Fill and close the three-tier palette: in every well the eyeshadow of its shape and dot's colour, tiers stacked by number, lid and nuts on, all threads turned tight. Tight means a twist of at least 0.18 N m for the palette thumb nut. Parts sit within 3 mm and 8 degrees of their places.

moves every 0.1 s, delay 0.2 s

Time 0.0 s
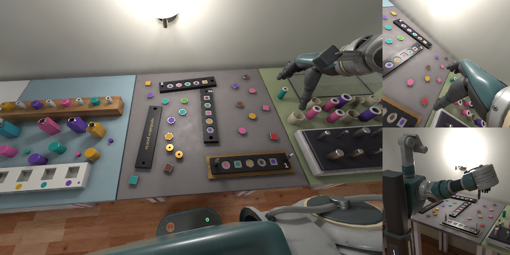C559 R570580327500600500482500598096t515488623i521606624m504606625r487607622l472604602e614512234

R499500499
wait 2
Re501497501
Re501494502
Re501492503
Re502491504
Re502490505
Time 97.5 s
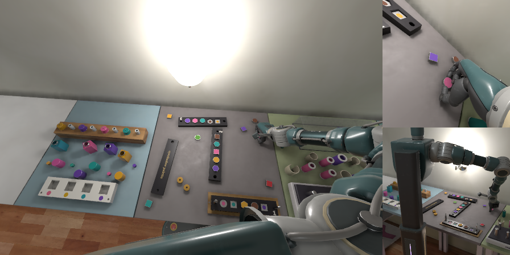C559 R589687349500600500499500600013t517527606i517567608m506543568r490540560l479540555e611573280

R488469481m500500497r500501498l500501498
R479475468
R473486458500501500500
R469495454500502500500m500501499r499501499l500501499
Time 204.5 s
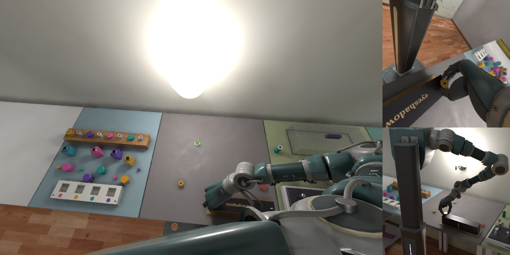C559 R524683268500600500409500458022t513527624i524564625m506564625r490541557l478541551e608587275

Rt501498500i500504500m500504500
Rt502497500i500504500m500504500
hold
R499500498500499499500t501498499
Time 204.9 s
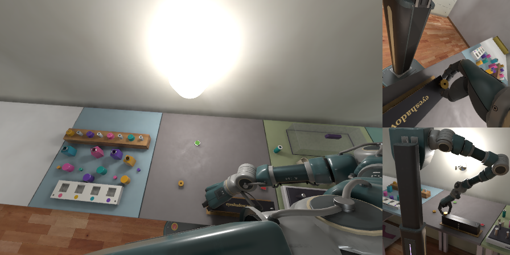C559 R524683267499600500408499460028t513524624i523568625m507567625r491540557l478541552e609586273

R499500498500492499500t500500499r500500501l501500501
R499500499501484500500t500501500i500501500m500501500r499500504l501498502
R499500499500474500500t500500501r499500507l501499505
R499500499500466500500m500501500r499501505
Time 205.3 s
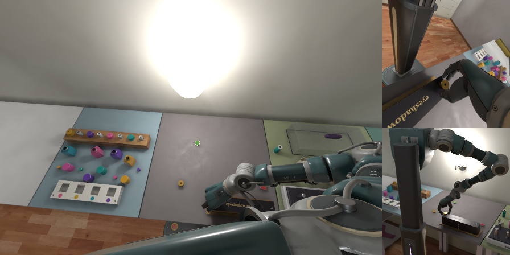C559 R524683267500600500413500450032t514523624i524570625m507569625r491540558l479540553e608587276

R499500500500457500500r500500504l500500503e476508530
R500500499500450500500t501500500r500500502l500500502
R499499500500447500500r500500502l500500502
R499499499500447500500r500500502
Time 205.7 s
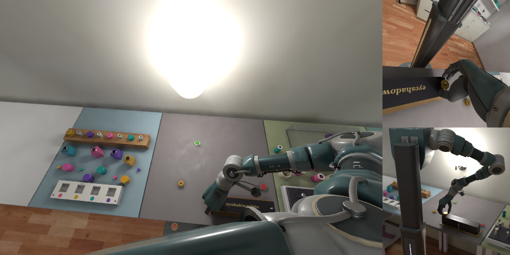C559 R524684267499600500455500411033t514522625i524570625m507570625r490540564l479539557e598590286

R499500499500447500500e457510532
R500500500500446499500l500500501
R499500500500446499500m500501501
R499500500500446500500
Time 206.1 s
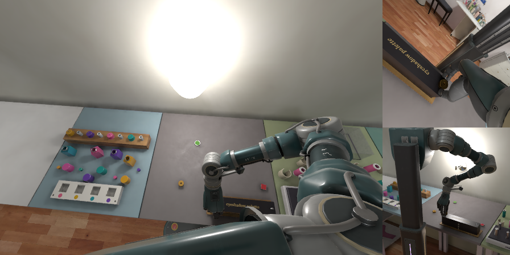C559 R524683266499600500528500404033t515523624i524571625m507570625r490540566l479539559e582595299

R499500499501447500500
R499500499501448500500e454503516
R499500499501454499500
R499500499500462499500t500504500i500497500m500496500
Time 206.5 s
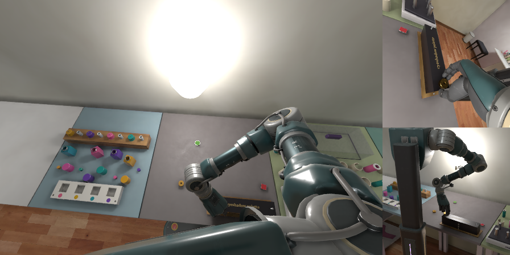C559 R524684266499600500586501450033t515523624i524571625m507571626r490540566l478539560e563597307

R499500499500472500500t500509500i500491500m500494500
R499500499500482500500t500505500i500495500m500494500
R499500499501497500500t500505500i500495500m500494500
R499500499501512500500t500501499i500498499m500498499
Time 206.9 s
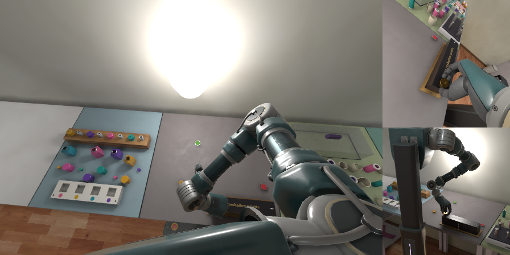C559 R525684266499600500600501490023t515528625i524566626m507566626r490540566l478539560e553598309

R499500499500526500500t500507498i499495499m500497498r500500499l500500499
R499500499500535500500t501512497i499493498m499495497r500500497l501500497
R500500499500543500500t502510497m499496498
R500500498500550500500t503510498r500500497e542494488
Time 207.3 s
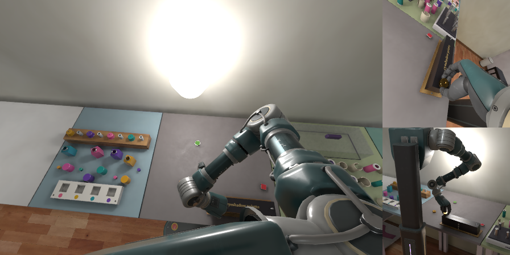C559 R524684266499600500595501468021t514529624i524565626m507564625r490540566l478539559e557598308

R500500498500553500500r500500497l501500498
R500499498500553500500t503512497l501500498
R500499497500553500500t503513496i499493498m500496499r500500497l500500498
R500500497500554500500t503515496r500500497l500500498
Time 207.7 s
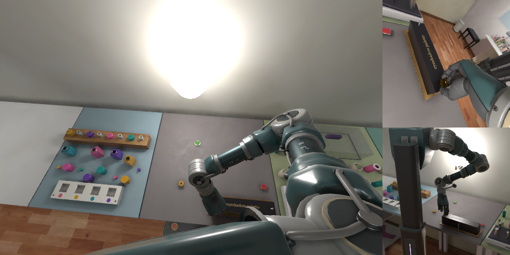C559 R524684267500600501544501410019t514529624i524564625m506563624r490540561l479539555e577596301

R500500497500554500500l500500498
R500500497500554500500r500501497l500501498e543487468
R500500496500553500500t504515496i498493498l500501498
R499500496500552501500
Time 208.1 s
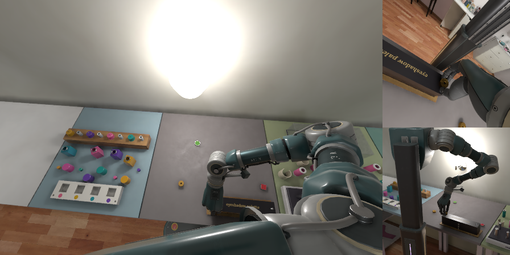C559 R524684267500600500469501405019t514529624i524564625m506563625r491540558l479540553e595592289

R499499496500546501500
R499499496500539500500t503510497i499495498m500498499r499501499l500501500
R498500496500529500500t501503500i500498500m500499500r500501500l500501500
R498500496500520501500t500499500i500501500m500501500r500500501l500500501
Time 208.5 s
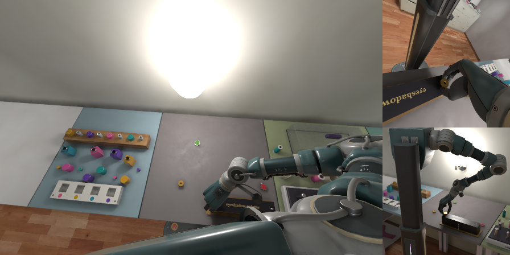C559 R524683267500600500421500438019t514529624i523564625m506563625r491541557l479540552e605588279

R498499496500511501500t500499500r500499501l500499500
Rt501499500i500503500m500503500
Rt501499500i500503500m500503500
Rt502497500i500505500m500505500r500500501l501500502
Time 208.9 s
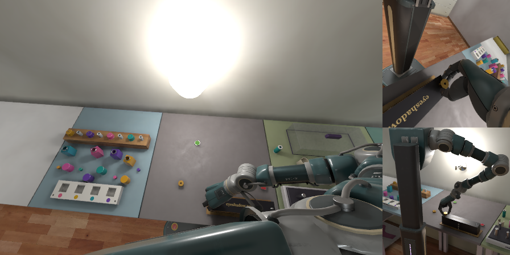C559 R524683267499600500408499461024t512526624i523565625m506564625r490541558l478540552e609586273

Rt503497499m500505500r500500504l501498503
Rt503497499l501499505
Rt502499500r500501505
R499500499500495500500i500501500r500500504l500500502e497498506
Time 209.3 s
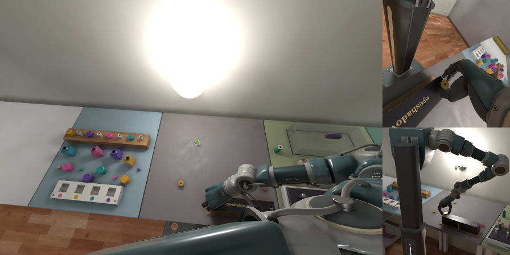C559 R524683267499600500408499460032t515523624i523570625m506570625r490540561l479539555e609586273

R499500499500488500500r500500503l500500502e494499511
R499500499500479500500t500501500l500500502
R500501499500471499500r500500502
R499500499500461500500l500500502
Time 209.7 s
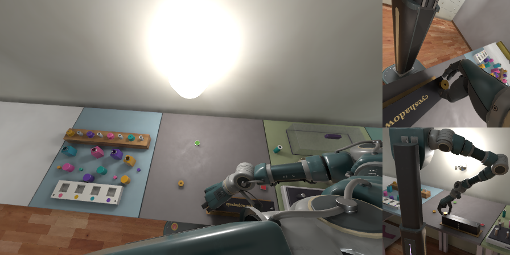C559 R524684267499600500416499446033t515522624i523571625m506570625r490541565l479539558e607587277

R499500499500453500500
R499499500500448500500e467510535
R500500500500447500500
R499500500500447500500
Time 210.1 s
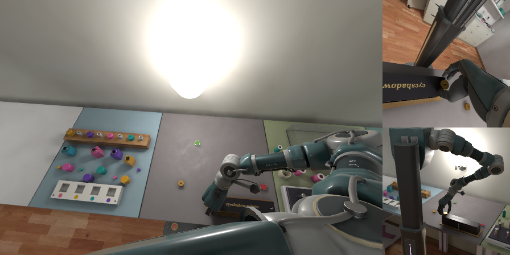C559 R524684266499600500463500407033t516523624i523571625m506570625r490540566l479539560e596591288

R499500499500447500500
R499499499501446499500e454508528
R500500499501446499500
R499500500500447499500
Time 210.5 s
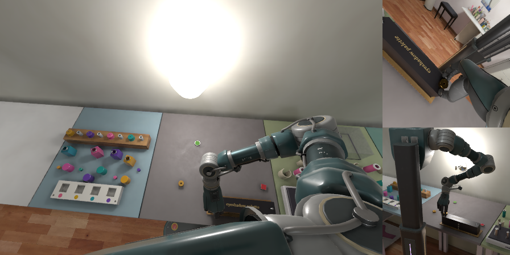C559 R524684266499600500537500407033t515523624i523571625m506570625r490540566l479539560e579595300

R499500500500447500500
R499500499500451500500e456502515
R499500499501458500500
R498500499501467500500t500506500i500494500m501495500
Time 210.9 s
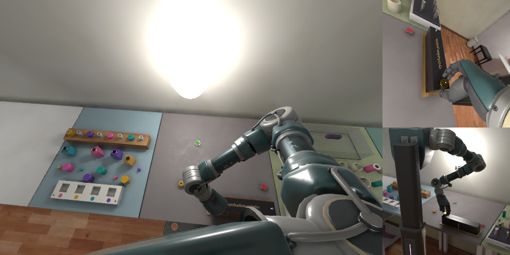C559 R525684266499600500590501457033t515523624i523571625m506570625r490540566l479539560e561597307

R499500499500475500500t500511500i500489500m501490500
R499500499500489499500t500504500i500498500m500499500r500500499l500500499
R499500499500505499500t500507498i500497499m500498499r500500497l501500498
R499500499500520500500t501511496i499496498m499497498l501500497
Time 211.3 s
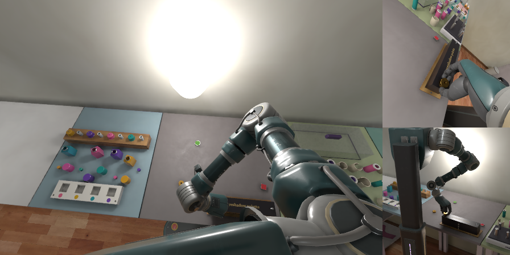C559 R525684266500600500600500491022t516528625i524566626m507565625r490540566l478539560e552598309

R500500499500530500500i499494498r500500497
R500500498500539500500t502511497i499492498m500494498r500500497l501500497
R500499498500547500500
R501499498500552500500m500496499r499500497l501501498
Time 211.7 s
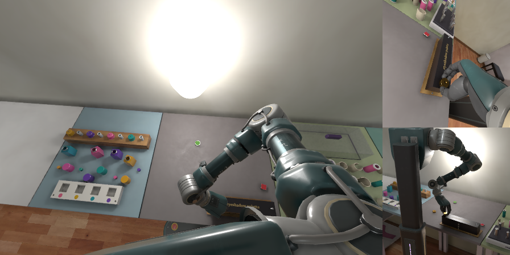C559 R524684266500600500589500455020t515530623i524566625m506564624r491540562l479539557e562598307

R500499497500554500500t502512497r499500497l500500498e547493482
R500499497500554500500l500500498
R500499497500554500500r500501497l500500498
R500499497500554500500
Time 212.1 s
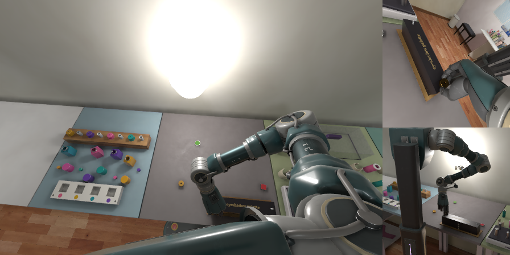C559 R524684266500600500535500406019t514529624i524564625m506563624r490540559l479539554e580595300

R499500496500554500500
R499500496500554500500t504513497r500501498l500501499e540486467
R499500497500553500500
R499500497500549500500
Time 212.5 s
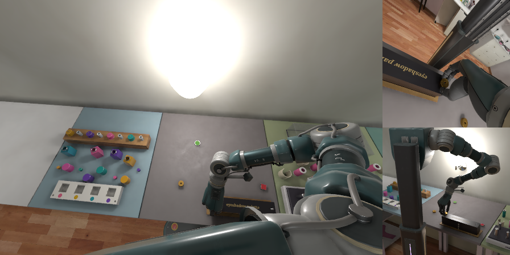C559 R524684267500600500469500405019t514529624i524564625m506563624r490541557l479539552e593593290

R498499496500543500500i499495499r500501499
R498499496500534501500t502506499i499498500m500499500r500501500
R498499496500525501500t500499500i500500499m500501500r500499500
R498500497500516501500i500501500r500499500
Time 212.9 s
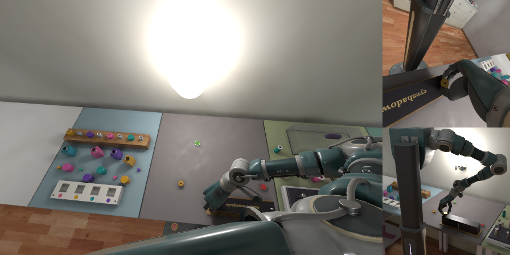C559 R524684267500600500415500448020t514529624i524565625m506563624r490542556l479540552e607587276

Rt500499500i500502500m500502500
Rt501499500i500503501m500502500
R498499497t501498500i500504500m500504500
Rt502498500
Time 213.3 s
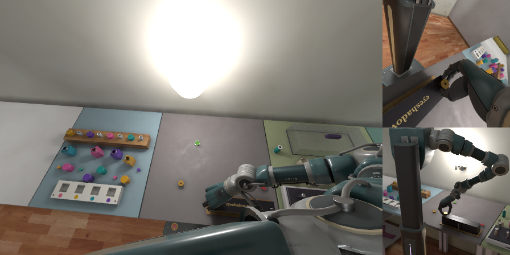C559 R524684267499600500408499460025t513526624i524566625m506565624r490541556l479540552e609587273

hold
Rt502499499
R499500499500496499500
R498500499500489499500
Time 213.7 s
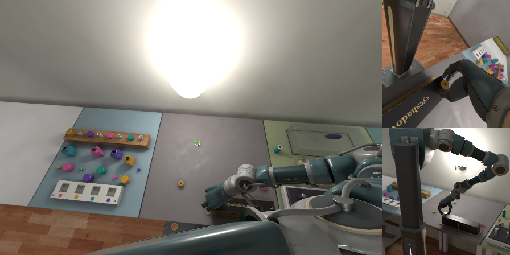C559 R524684267499600500408499460031t514523624i524569625m506568624r490541556l479540552e609587273

R498500499500479500500m500501500r500499502l500500502e490502517
R499500499500470500500i500501500r500499504
R499499500500461500500t499501500r500500503
R499499499500453500500t500501501r500500503l500500502
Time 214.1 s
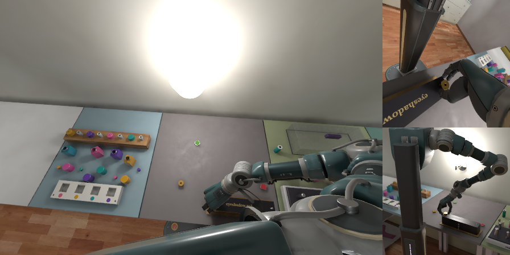C559 R524684267500600500419500442032t515522623i524569625m506569624r490541557l478540552e607587277

R499499499500449501500t500500501m500501501r500500504e467511533
R499500499500447500500r500500504
R499500499500447500500r500500502l500500502
R500500499500447499500r500500502
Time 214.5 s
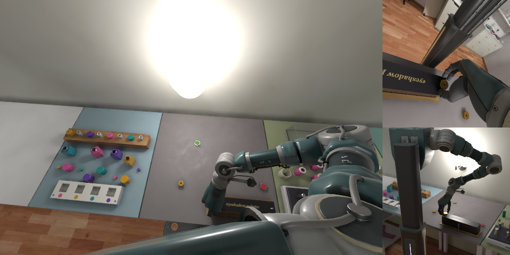C559 R524683266499600500481500402033t515523624i524570625m506570625r491540563l478540555e592592291

R500500500500447499500r500500502e454507528
R499500500500446500500l500500502
R499500500500446500500r500500502
R499500499501447500500l501499503
